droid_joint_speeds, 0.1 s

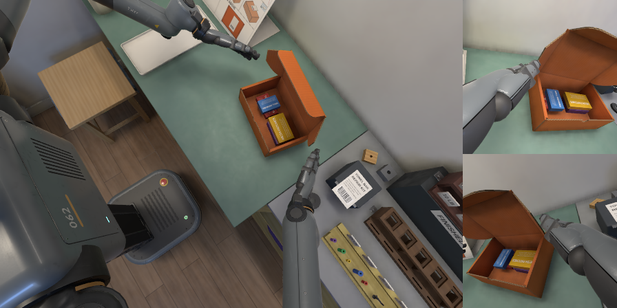R joints 62 84 -88 112 144 -2 17, 561 -183 921, 3 86 -52, 98 -13 -17, 28, tips 57 103 74, 33 143 96, 6 153 102, -22 144 97. L joints 64 71 -101 86 10 28 141, 600 165 920, -22 -82 -53, -97 14 20, 28, tips 58 -103 74, 33 -143 97, 6 -153 101, -22 -144 97. Torso joints 680. Base. Camera 317 -180 1595, 18 16 -97, 82 -56 6

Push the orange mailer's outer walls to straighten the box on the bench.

[0.42, -0.24, -0.72, 0.14, -0.17, 0.68, 0.89, 0.71, 0.000, 0.000, 0.000, 0.000, 0.000, 0.000, 0.000, 0.000, 0.000, 0.000, 0.000, 0.000, -0.16, -0.15, 0.05, 0.06, 0.28, -0.25, 0.26, 0.70, 0.000, 0.000, 0.000, 0.000, 0.000, 0.000, 0.000, 0.000, 0.000, 0.000, 0.000, 0.000, 0.029, 0.000, 0.000, 0.00]
